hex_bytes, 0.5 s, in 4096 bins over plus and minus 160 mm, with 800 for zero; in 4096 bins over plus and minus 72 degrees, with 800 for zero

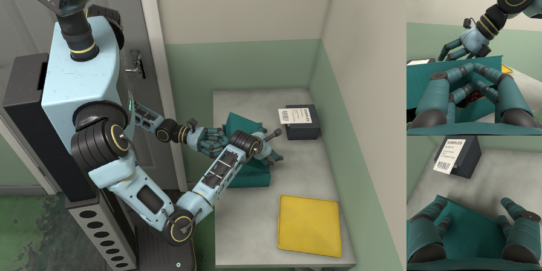R 175 950 723, 44 74 50, 42 32 -85, 92, tips 18 -54 131, 19 54 131, -19 54 131, -19 -54 132. L 29 926 716, 93 -3 -37, -37 0 -93, 0, tips 18 4 128, 19 -7 128, -19 -1 125, -19 9 128. Base. Camera 1051, -4 77 64, 100 5 0

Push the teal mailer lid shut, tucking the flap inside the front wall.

7BB7E88097ED84075C2C38008008008008008008008008008007F37F172A81D74F8177E0824CCA80092B8508006DB8668006C087180093286D800800800
